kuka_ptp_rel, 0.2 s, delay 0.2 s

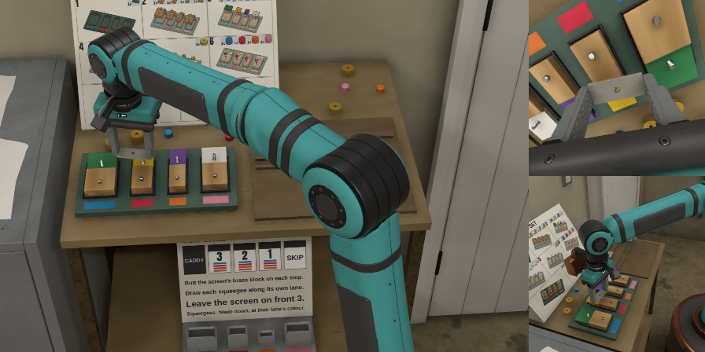R joints -23 8 93 0 80 55, 682 262 81, 0 -1 -100, 53 85 -1, 57. Camera -591 485 1211, 68 -26 -69, -37 -93 -1

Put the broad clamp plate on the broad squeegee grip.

PTP_REL {A1 -0.56, A2 0.75, A3 -0.31, A4 -0.12, A5 -0.71, A6 -1.53}
GRIP(46.9)
